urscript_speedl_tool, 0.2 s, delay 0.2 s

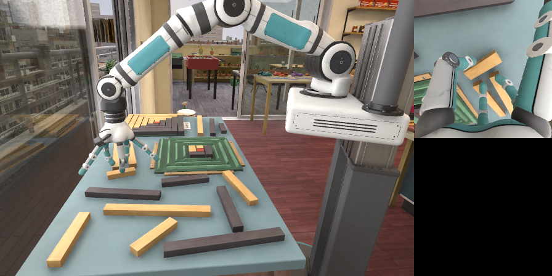R -274 381 739, 0 100 1, -46 -1 89, 52, tips 0 -34 147, 113 -37 129, 20 28 147, -20 28 147, -113 -37 129. Base. Camera 424, 1 36 93, 100 -3 0

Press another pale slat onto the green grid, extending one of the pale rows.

speedl(in_tool([0.000, -0.001, 0.063, -0.01, 0.03, 0.05]), a=5)
rq_move(203)
set_thumb([0.000, 0.035, 0.000])
set_index([0.000, 0.000, 0.000])
set_middle([-0.021, -0.028, 0.000])
set_ring([0.018, -0.029, 0.000])
set_little([0.000, 0.000, 0.000])
set_base([0.000, 0.000, 0.00])
